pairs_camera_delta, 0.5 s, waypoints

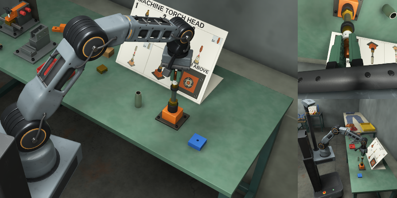R 93 -81 1554, -3 71 71, -98 -17 13, 10. Base. Camera 1261, 3 -71 -71

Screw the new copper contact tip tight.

position x=+0 y=+0 z=+0 rotation rx=-1.9 ry=+47.1 rz=+47.3 grip=-10 | base forward=+1 left=+0 turn_left=+0.0
